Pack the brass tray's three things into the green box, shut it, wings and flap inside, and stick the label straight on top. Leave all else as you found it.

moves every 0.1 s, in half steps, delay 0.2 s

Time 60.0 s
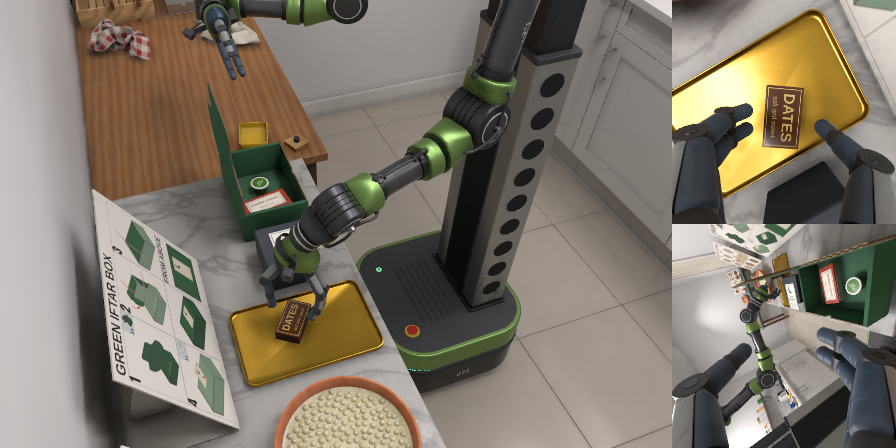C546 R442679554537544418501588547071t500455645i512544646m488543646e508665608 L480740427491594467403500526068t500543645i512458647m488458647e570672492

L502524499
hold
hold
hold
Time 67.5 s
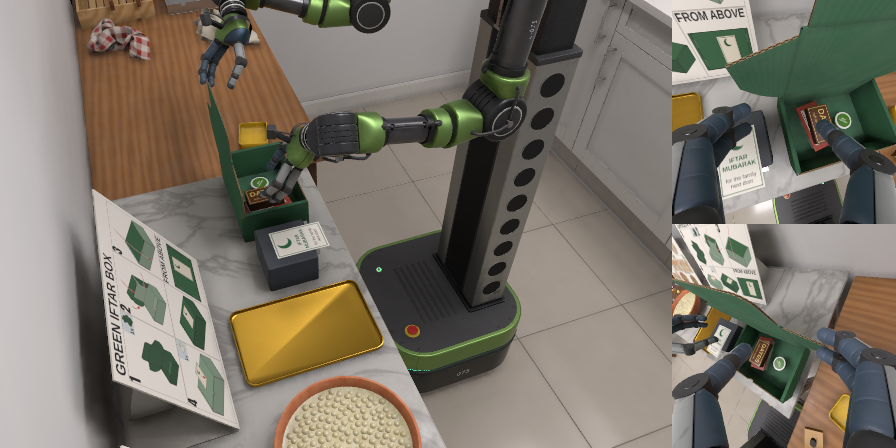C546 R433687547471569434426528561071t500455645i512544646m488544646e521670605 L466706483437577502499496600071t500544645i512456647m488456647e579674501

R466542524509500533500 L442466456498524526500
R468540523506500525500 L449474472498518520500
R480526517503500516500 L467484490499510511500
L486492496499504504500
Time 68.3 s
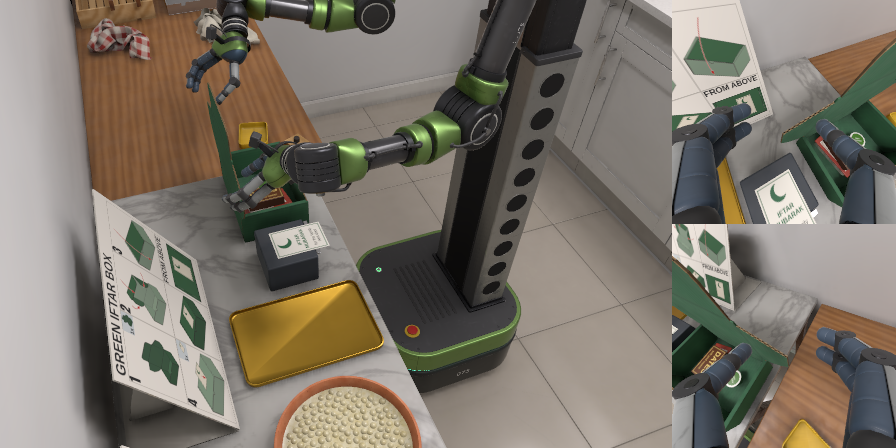C546 R425697552451561438421500562071t500455645i512544646m488544646e524671606 L454697469423562517521500598071t500544645i512456647m488456647e565671490

hold
R501498502
R501498502 L503498503
R501498502 L503498503
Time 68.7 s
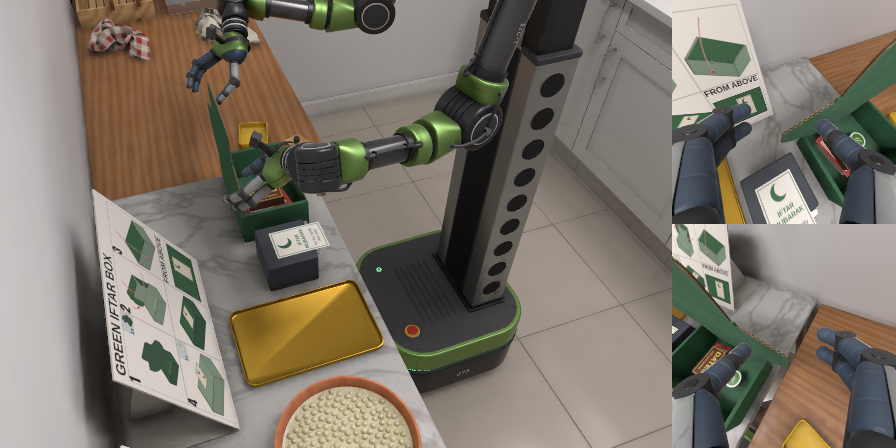C546 R424697552451561438421500562071t500455645i512544646m488544646e524671606 L454697469423562516521500598071t500544645i512456647m488456647e565671490

hold
hold
R506510492t500504500i500496500m500496500 L497510511t500495501i500504500m500504500
R509522482501500497500t500505500i500495500m500495500 L495520523t500494501i500505500m500505500
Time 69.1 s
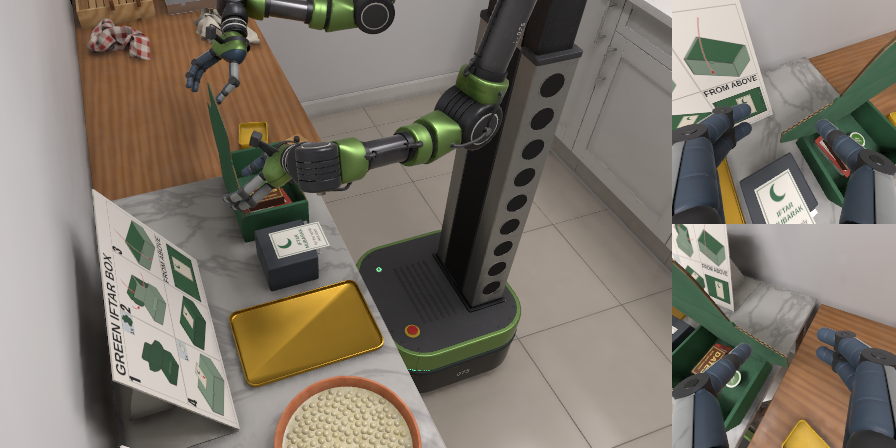C546 R424697552451561438421500562071t500455645i512544646m488544646e523671606 L454697469423562516521500598071t500544645i512456647m488456647e565671490

R511528475t500505500i500495500m500495500 L493526530i500505500m500505500
R511526475t500505500i500495500m500495500 L495526529t500495500i500505500m500505500
R510524478t500505500i500495500m500495500 L496526527t500495500i500505500m500505500
R510522480t500505500i500495500m500495500 L495524525t500495500i500505500m500505500
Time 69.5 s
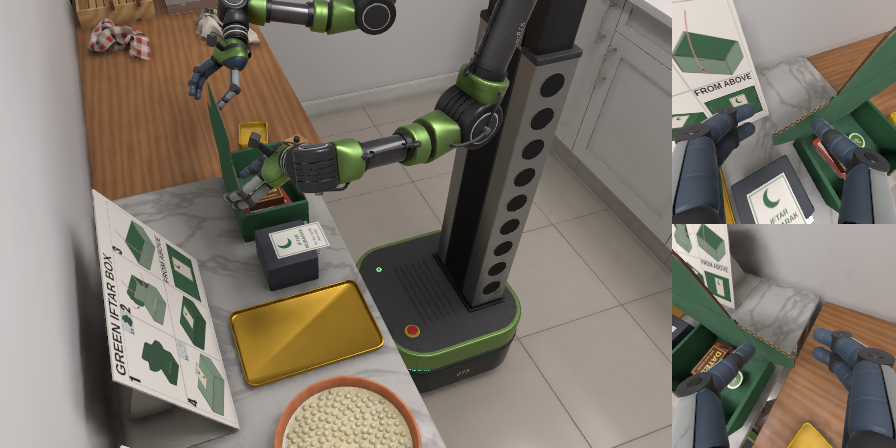C546 R425701549452562438421501562062t500460645i512539646m488539646e524671605 L453701472423562516521500598061t500539646i512461647m488461647e565671491

R508514485t500505500i500495500m500495500 L497514516t500495500i500505500m500505500
Rt500505500i500495500m500495500 L501506508t500495500i500505500m500505500
Rt500505500i500495500m500495500 Lt500494500i500505500m500505500
R504498501t500505500i500495500m500495500 Lt500494500i500505500m500505500
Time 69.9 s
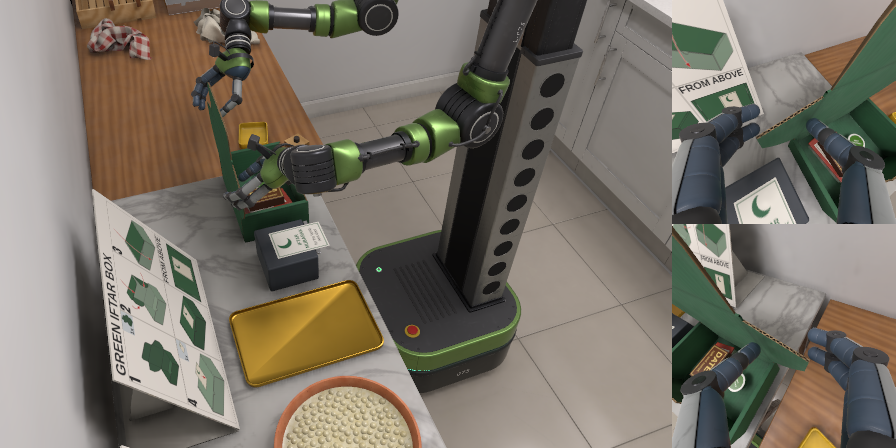C546 R427704545452562438421501562051t500466645i512534646m488533646e525671604 L452704476423562516521500598049t500533646i512466647m488466647e566671493

R505498503t500505500i500495500m500495500 L504498501t500494500i500505500m500505500
R508498504t500505500i500495500m500495500 L507498502t500494500i500505500m500505500
R509498503t500505500i500495500m500495500 L509498503t500494500i500505500m500505500
R512498505t500505500i500495500m500495500 L512498505501500497500t500494500i500505500m500505500
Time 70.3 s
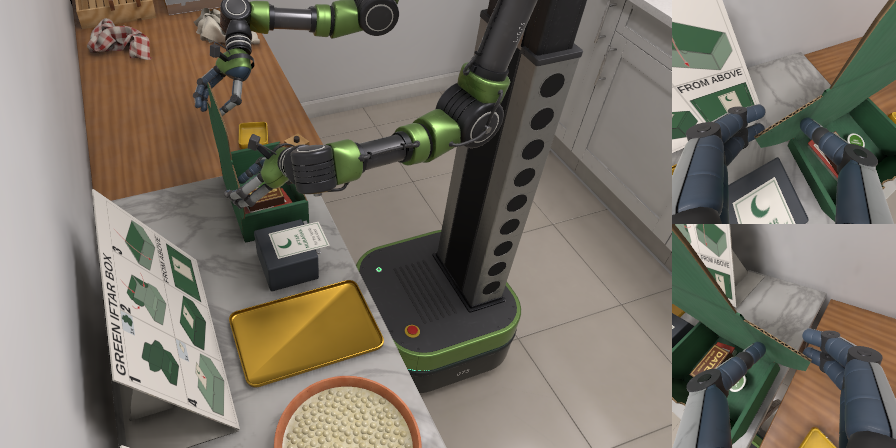C546 R427704545452562438421501562039t500472645i512528646m488528646e525671604 L452705476423562516521500598036t500526646i512472647m488472647e566671493

R514498504t500505500i500495500m500495500 L514498506t500494500i500505500m500505500
R516498503t500505500i500495500m500495500 L515498508500500500500t500494500i500505500m500501500
R518498503t500505500i500495500m500501500 L516498510t500499500i500505500m500499500
R520498502t500505500i500495500 L516498512i500505500
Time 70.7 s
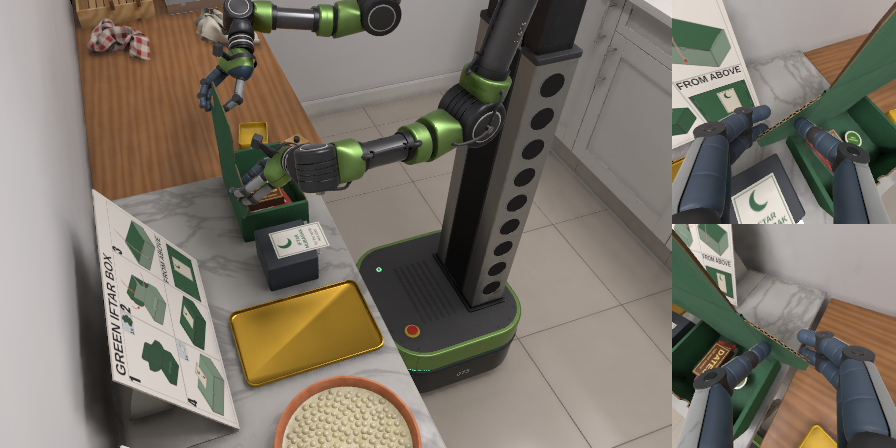C546 R429704546452562438421501562028t500478645i512522646m488523647e527672605 L454705477424563517521499598025t500519646i512478647m488476647e567672494

R521498500502506499500t500505500i500495500 L514498512499494498500i500505500
R520500498503512497500t500505500i500495500 L513498515499488496500i500505500
R522498495503522497500t500499500i500495500m500499500 L514500517500476494500i500505500
R523498493503532497500t500498500i500495500m500499500 L512498519500468494500i500505500
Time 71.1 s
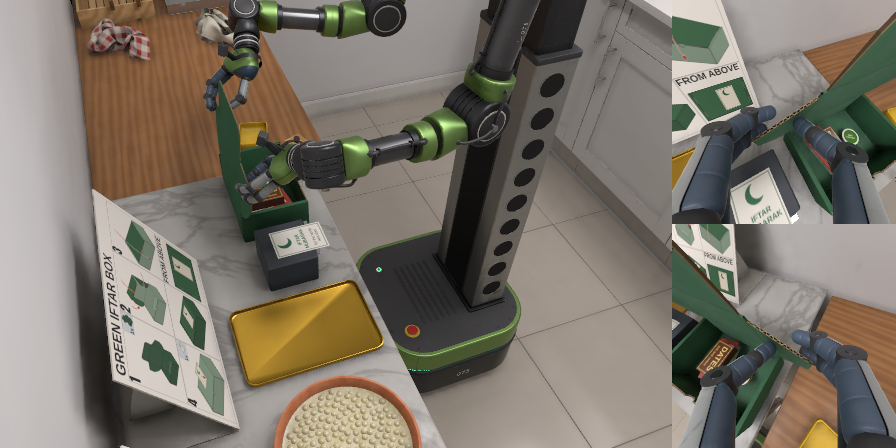C546 R432704546451563440423500563020t500483645i512516647m488525647e530672605 L456704479424563515519500598022t500519646i512484647m488474647e570672495

R524498490503538497500t500498500i500495500 L514498523500462494500i500506500
R524498488503542497500i500495500 L512498525499460496500i500506500
R523498486503542497500i500495500 L511498526499458496500i500506500
R522498482503542495500i500495500m500497499 L507498527501458496500t500498499i500501499m500503499
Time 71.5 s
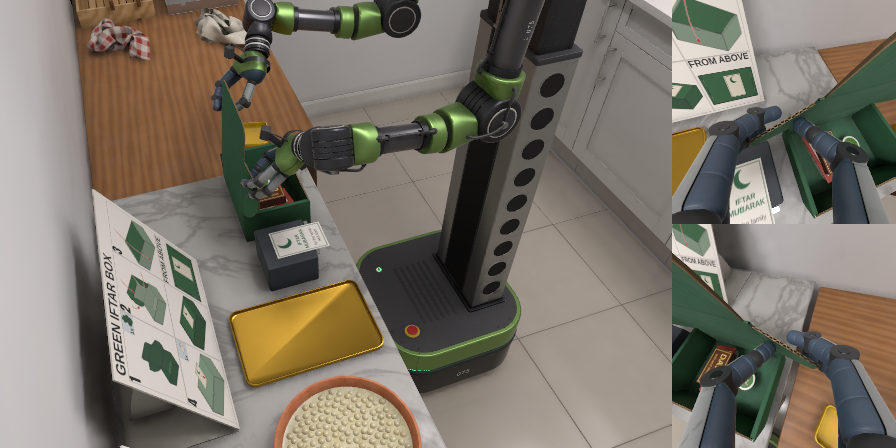C546 R435704545442566452436500577020t500483645i512511647m488528647e539674606 L458705482425566500500500600021t500519646i512490647m488472647e577673500

R521498481503542495500t500504499i500497499m500494499 L503496528501458496500t500488495i500507496m500512497
R519498479503542495500t500515494i500490495m500486496 L500496527501456496500t500478490i500514492m500520494
R517498480503542495500t500523488i500484491m500479493 L498496528501456496500t500474486i500518490m500526492
R516498478501542496500t500522487i500482489m500478492 L496496527501458496500t500481490i500518490m500519494
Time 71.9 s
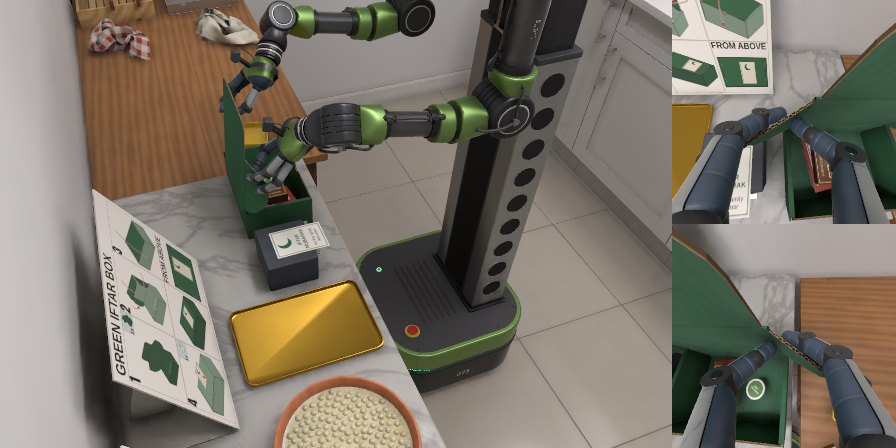C546 R438704543434568470458500591015t500485645i512506646m488528647e547674608 L459705486430569481474500597011t500513644i512495645m488473646e584674504

R514496477501544496500t500519489i500481489m500482494 L496496527501458497500i500521489
R511496475501542496500t500517491i500480489m500487496 L493496525503458497500i500522488m500511497
R510496472501542496500t500514493i500478488m500489497 L492496526503458497500t500485493i500524487
R508496472499540496500t500513494i500476487 L489498525503460497500t500486493i500526485m500508497
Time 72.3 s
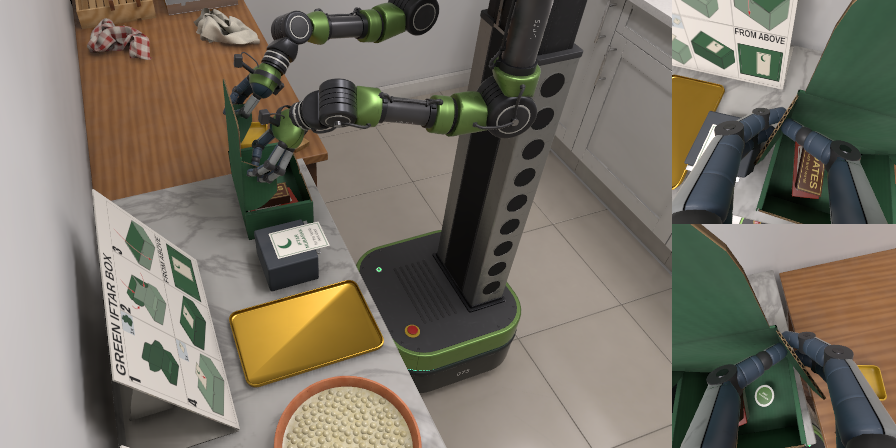C546 R440705540431571489484499599000t500496640i512505645m488517644e549674609 L458705489439571464449501586000t500505640i512495645m488485644e586674504

R505496477499528498500i500475486m500487496 L492498520501474497500i500528484m500507498
Rt500510494i500474484 L496500514502488499500i500530482m500505498
Rt500510494i500472483 Li500531481
hold
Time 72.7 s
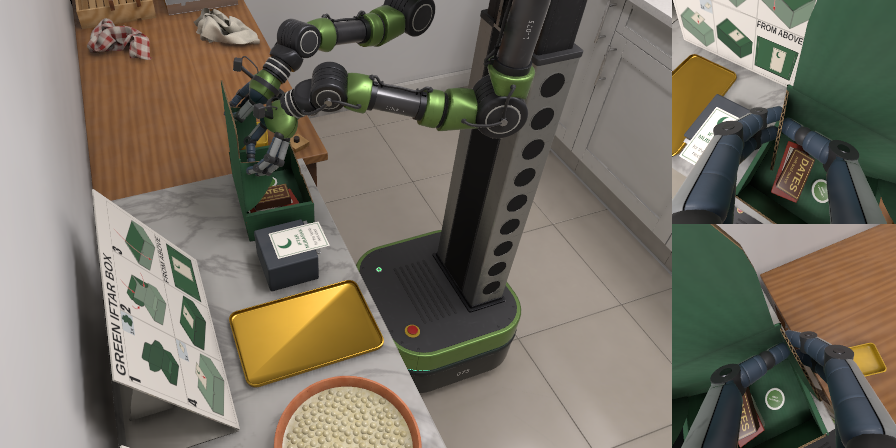C546 R441704537431572504505499600000t500498640i512507647m488517645e546674607 L457704492450572452432501573000t500505641i512492647m488488644e583674504

Rt500510495m500489496 Lm500504499
R506498492498500501500 Li500532480
R508498493497504503500i500471482 L506502504499508503500t500487493
R511498496496512506500 L509502503500512506500
R514500498494516508500 L516504503499516509500
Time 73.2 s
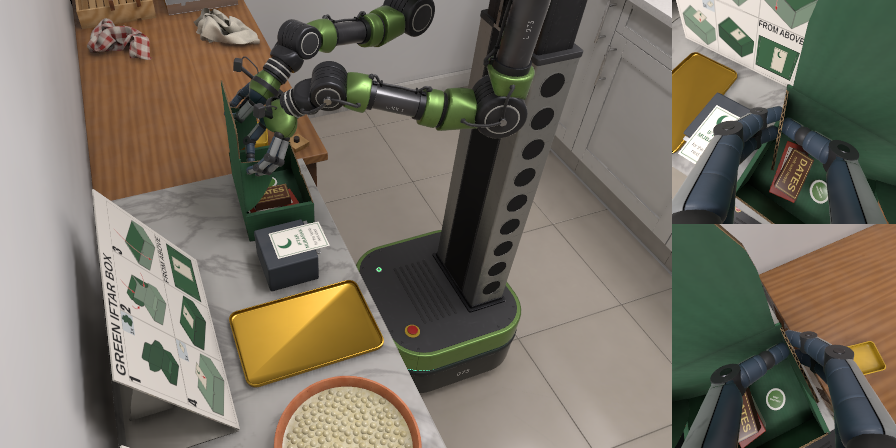C546 R441704537431572505507499600000t500497640i512507647m488516645e546674607 L457704492450572452431500573000t500505641i512492647m488488644e583674504

R517500501495518510500 L518504503499516511500
R518502503493518511500 L520506502497516511500i500532479m500503499
R519504507493516511500 L522508503497516511500
R521506506491510511500i500472482 L523510505497514511500
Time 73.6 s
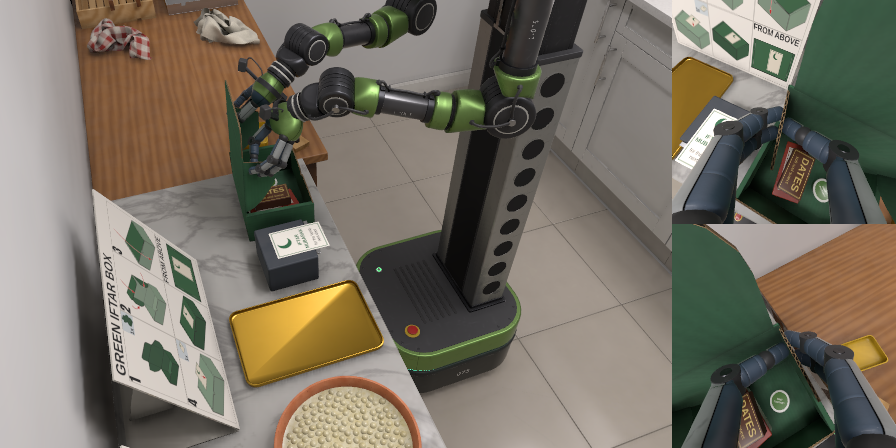C546 R442704537429569509515503599000t500497640i512507646m488516645e548674608 L459705492443569455436498577000t500505641i512493646m488488644e588674504

R523506507491502511500 L523510507497510511500
R518504505494498508500 L517508507499506509500
hold
hold
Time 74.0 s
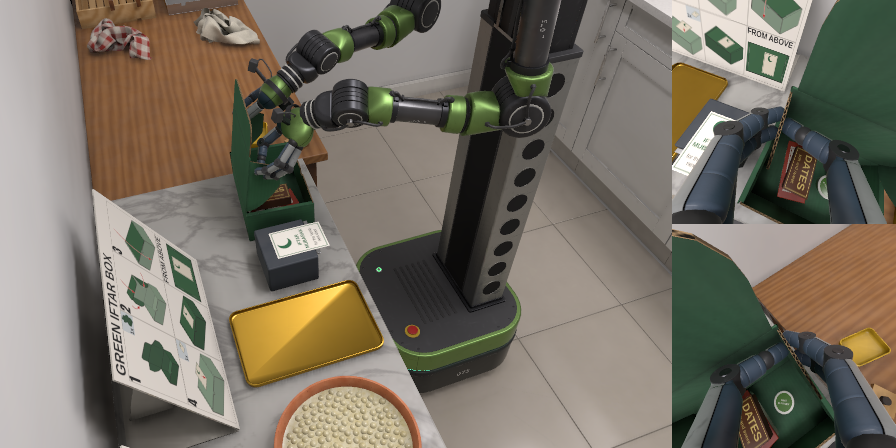C546 R445705539425565511522509597000t500497641i512506646m488517645e551674612 L462706492435564459443494582000t500505641i512493646m488487644e595674505

Lt500487494i500532479
L503502503
Rt500507496i500478487m500491496
Rt500503499i500492496m500497499
Rt500499500i500501500m500501500 Li500532478
Rt500498500i500502500m500502500
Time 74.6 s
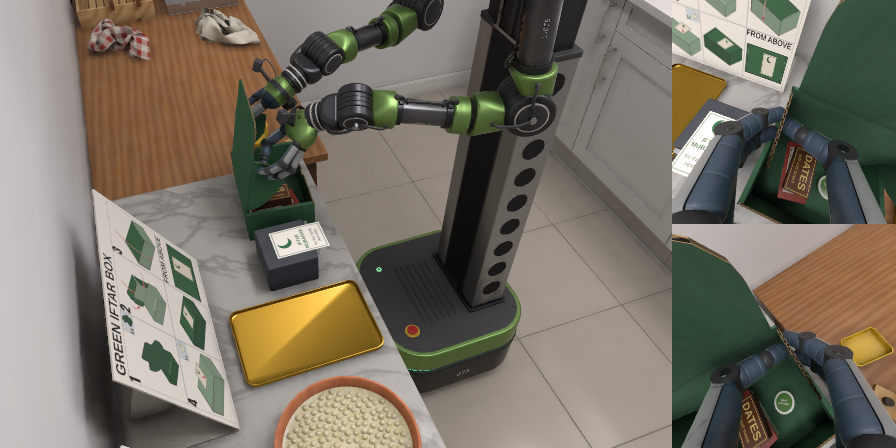C546 R446705539423564510521511597000t500496641i512506646m488517645e552674613 L463706492433562459443493582000t500505642i512494646m488487644e596673505

Rt500496501i500502500m500503500
Rt500495500i500502499m500503499
R503500501t500489503i500511499m500505500
R508502504502494499500t500485504i500512499m500506500 Lt500488494i500533477
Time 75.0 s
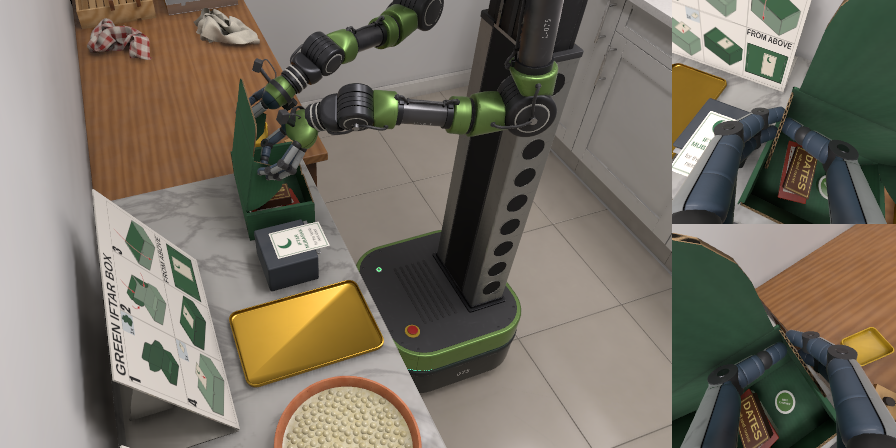C546 R446705539423564510521511597005t500494641i512510647m488522646e552674613 L463706492433562459443493582000t500505642i512494646m488487644e596673505

R513504506504486501500t500483505i500511499m500505501
R518506509504478501500t500485504i500504500m500503501
R520506510507474502500t500499501i500496500m500497500
R520504510507476502500t500515496i500488498m500488498
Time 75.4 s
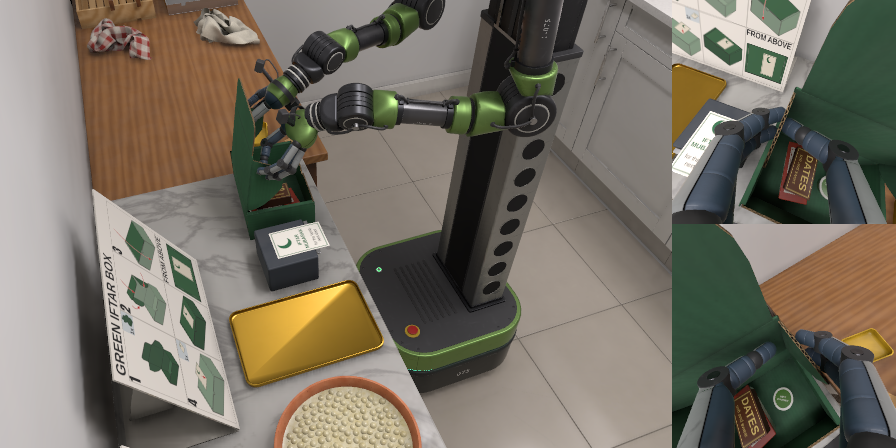C546 R448706539423563506516509598028t500480644i512522646m488530646e553674614 L463706492433562459444493582000t500505642i512495646m488487645e596673505

R520504510504478501500t500527489i500481494m500480494
Rt500525487i500480492m500479493
Rt500488504i500506501m500498501
Rt500478508i500510503m500504504
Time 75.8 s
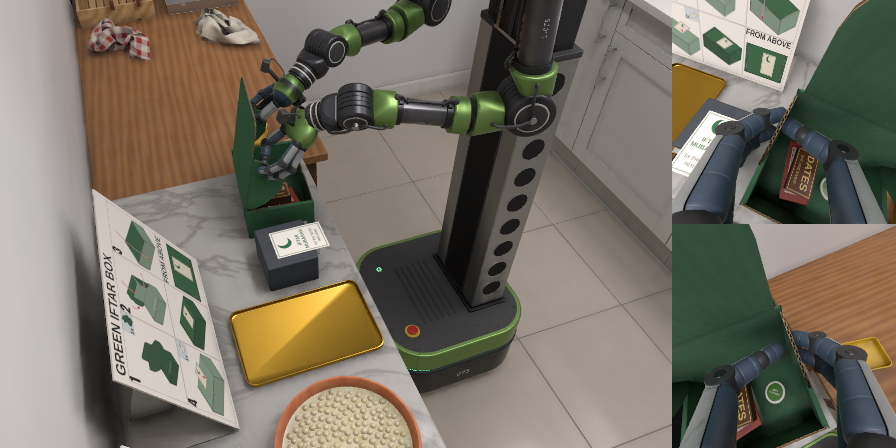C546 R451707541422563497501506600002t500496639i512513644m488518644e558673618 L463706492433562460444493582000t500505642i512495645m488486645e596673505

Rt500476508i500511503m500505504
R502498499t500491503i500505502 Lt500489495i500532476
Rt500500501i500501500m500500501
Rt500503500i500498500
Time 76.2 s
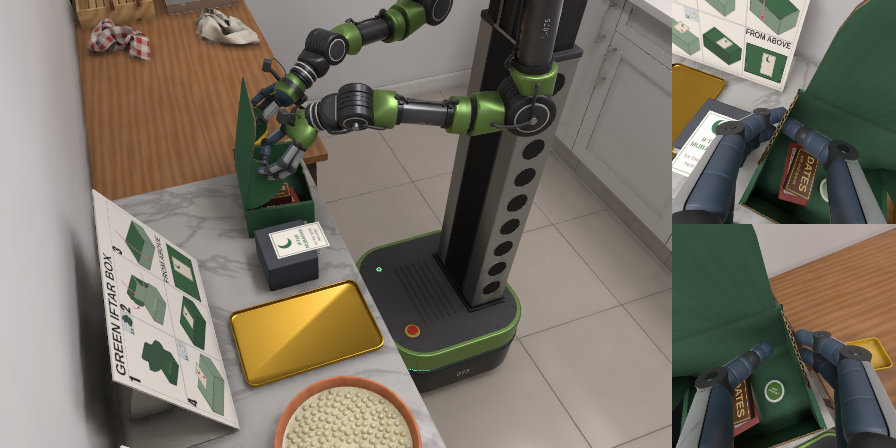C546 R451707541422563496500506600028t500477646i512521647m488522647e559673618 L463706492433562460444493582000t500505642i512496645m488486645e596673505

Rm500498500
Rm500496499
hold
Rt500506499i500494499m500495498
R502500499500502500500
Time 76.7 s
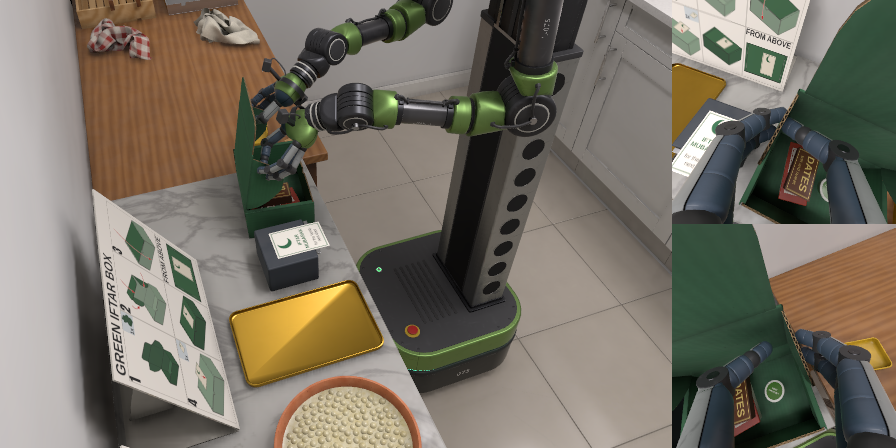C546 R451707541422563496500506600026t500478646i512520647m488523648e559673618 L463706492433562460444493582000t500505642i512496645m488486645e596673505

R503500497498504501500t500506500i500494500 L503502503500498500500
R503498495498508501500t500505500i500501500m500497499
R504498494498508501500t500505500i500501500m500498499 L501504504500496500500
R504498494498510501500t500505500 L502504506
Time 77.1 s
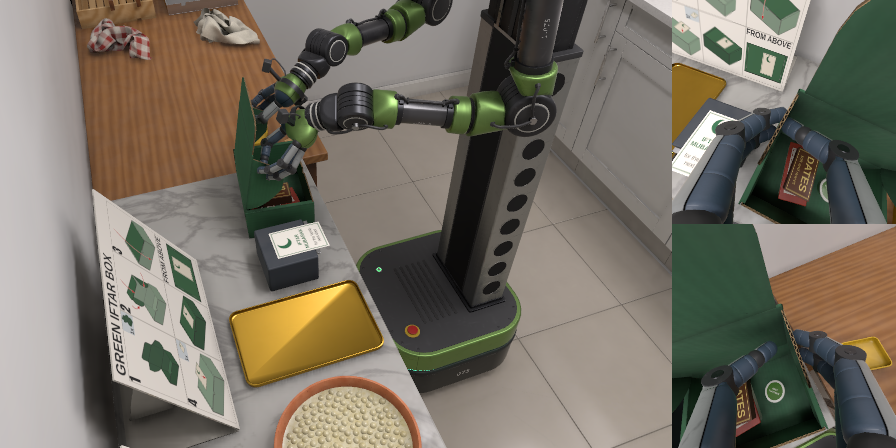C546 R451707541422563497501506600017t500485645i512516647m488521647e558673618 L463706492433562459443493582000t500505642i512496645m488486645e596673505

R505500496496510501500t500505500 L504504505500496500500
R503500497496510501500t500505500m500498499
R503500497t500505500 L503504503503498501500
Rt500505497i500494498m500493498
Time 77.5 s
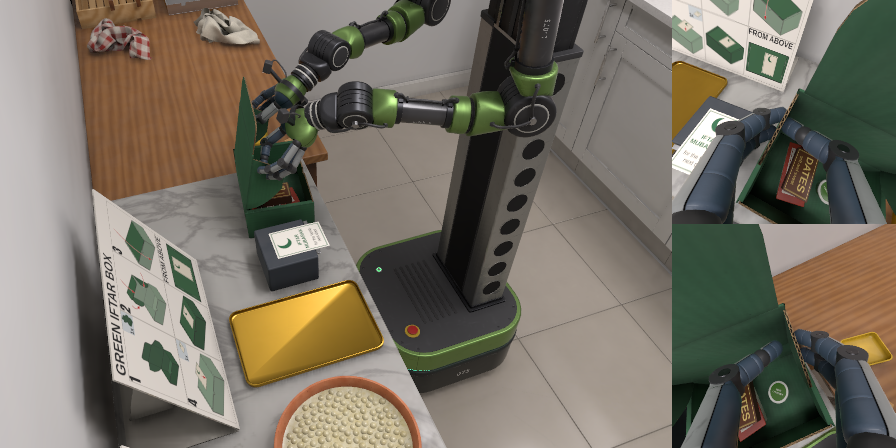C546 R452707540422562501507507599013t500491646i512518647m488523647e557673618 L463706493434562458441492581000t500505642i512496645m488486645e596673505

Rt500512492i500486495m500485495 L501502504500500500500
Rt500519487i500479491m500478492 Lt500490496
Rt500518488i500479491m500480492
Rt500516490i500480491m500482493
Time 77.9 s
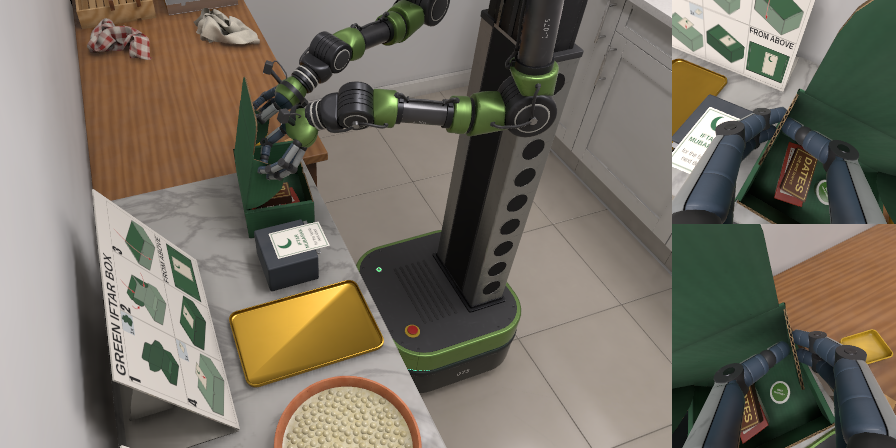C546 R452707539422562502509508599000t500500641i512514646m488517645e557673618 L463706493434562458441491580000t500505642i512496645m488486645e597673505

R504498501 L503504503500500500500
R506498500501498502500 L504506507501498502500
R511500501501494504500 L507506510501496504500
R513502502500490506500 L509508514502494506500
R516504503499488509500 L509510516502496508500
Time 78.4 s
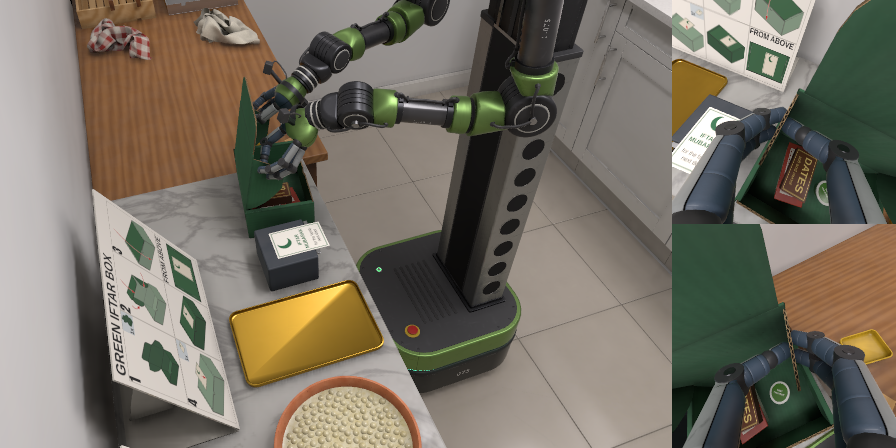C546 R452707540422562502509508599000t500500640i512513645m488515645e557673618 L463706493434562457440491580000t500506642i512496645m488486645e597673505

R516506503499486509500 L511512513501500508500
R513504502501488508500 L511510509500502506500m500503499
R511502501
L504506505
